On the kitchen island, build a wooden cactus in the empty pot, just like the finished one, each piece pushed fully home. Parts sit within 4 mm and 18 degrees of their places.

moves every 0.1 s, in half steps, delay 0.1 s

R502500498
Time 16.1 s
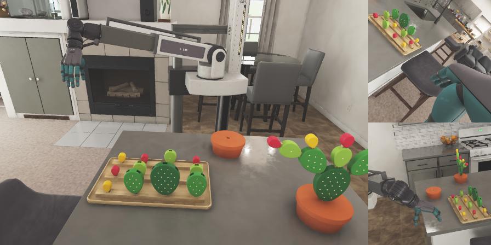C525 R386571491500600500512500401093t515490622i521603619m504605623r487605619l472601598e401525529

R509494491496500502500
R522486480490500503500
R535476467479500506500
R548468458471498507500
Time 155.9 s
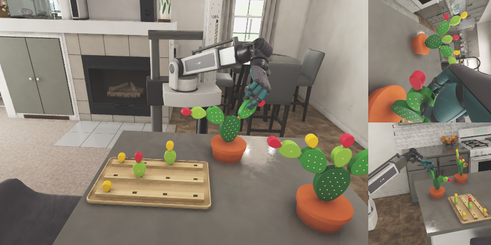C525 R557575446448583481537501407013t515533621i523560622m507560622r492529567l483530558e557539501

R486494495505500486500t504532484i498484495m498482491
R486494495503500488500m496482491r500500497l501500499
R488498495503500492500
R492502495i497484494
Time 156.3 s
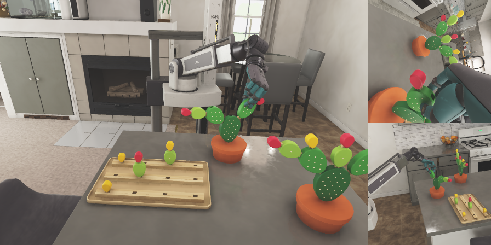C525 R555574446455588483537501407012t516533621i524560622m500559622r492529565l483531557e552536499

R494506495
R492508495
hold
R490510495
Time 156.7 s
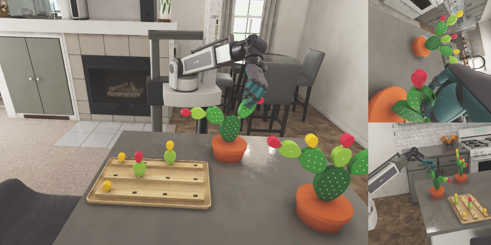C525 R555574446455588483537501407011t516533621i523561622m500559622r493529564l483531557e552536499

R490512495t501531484i498483494m505482490
R488514495
R489516493
R489516493m502483491
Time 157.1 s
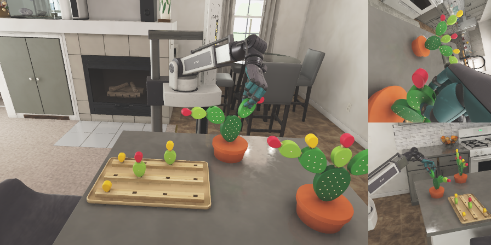C525 R555575446455588483537501407012t515533621i523560622m504559621r493529564l483531557e551537499

R488516495
R488516495t504533483i498484495m501485493
hold
hold
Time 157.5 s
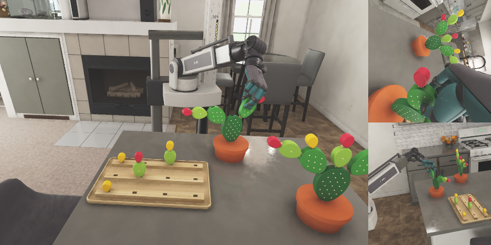C525 R555575446455588483537501407012t516533621i524561622m503560622r493529564l483531557e551537499

R490508495
R492506495
R492506495
hold
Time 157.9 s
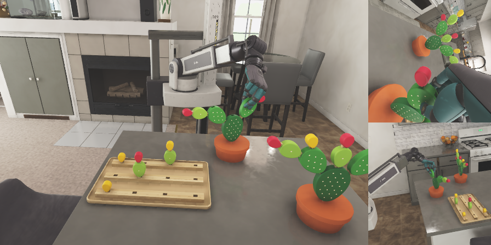C525 R555575446455588483537501407012t516534621i524561623m503560622r493529564l483531557e551537499

hold
hold
hold
hold
